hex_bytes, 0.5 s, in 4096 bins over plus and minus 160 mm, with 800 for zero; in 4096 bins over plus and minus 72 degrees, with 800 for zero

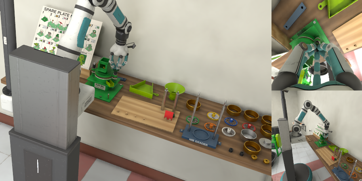R 14 953 1748, -5 100 2, -32 0 -95, 14, tips 0 -15 147, 14 -3 146, 8 12 146, -8 13 147, -16 -5 147. Base. Camera 1119, 7 53 84, 99 -13 0

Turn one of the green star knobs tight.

8007F37C8800800800DF78008008007BF7D87F27FF8047F97FD7D87E78177F77F3800800800
